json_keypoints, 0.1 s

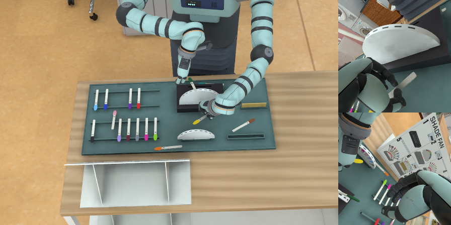R 532 -32 241, -26 -30 -92, 97 -6 -25, 15, tips 13 25 105, 20 53 105, 5 53 106. L 570 75 52, 7 -5 -100, 63 78 1, 0, tips 15 -30 91, 16 -48 92, 5 -37 57. Base. Camera 1625 192 1605, -56 -14 -82, -17 98 -6
{"right": {"points": [563.0, 4.3, 350.8, 515.2, -30.8, 245.0, 549.4, -33.1, 236.2], "thumb": [13.0, 25.3, 104.5], "index": [20.3, 53.3, 105.0], "middle": [5.1, 53.3, 105.5]}, "left": {"points": [561.9, 80.1, 171.3, 576.6, 82.4, 51.8, 564.0, 66.7, 51.7], "thumb": [14.7, -29.7, 90.7], "index": [16.0, -48.0, 91.8], "middle": [5.4, -36.9, 56.9]}, "base": [0.0, 0.0, 0.000]}

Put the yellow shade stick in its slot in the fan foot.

{"right": {"points": [563.1, 4.7, 350.6, 515.4, -30.5, 244.8, 549.5, -32.8, 236.1], "thumb": [13.1, 26.0, 104.6], "index": [20.4, 53.3, 105.0], "middle": [5.1, 53.2, 105.5]}, "left": {"points": [558.5, 98.8, 217.2, 583.7, 93.2, 99.5, 573.5, 76.0, 99.9], "thumb": [15.3, -32.7, 89.4], "index": [15.8, -46.1, 90.5], "middle": [5.3, -36.8, 56.7]}, "base": [-0.1, 0.0, 0.000]}
